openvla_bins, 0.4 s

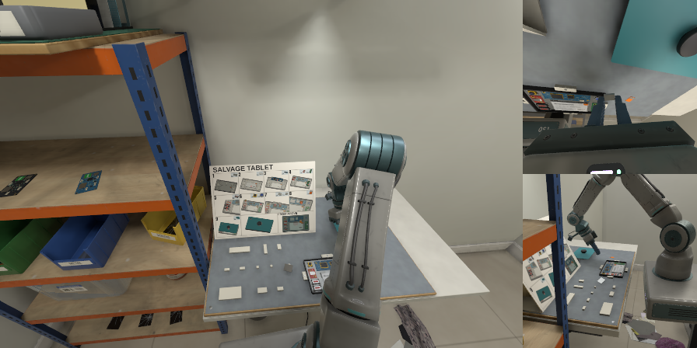R 333 238 773, 22 97 13, 92 -25 31, 18. Base. Camera 731, 0 -79 -61

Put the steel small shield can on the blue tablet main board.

85 163 96 127 164 156 33 128 128 128
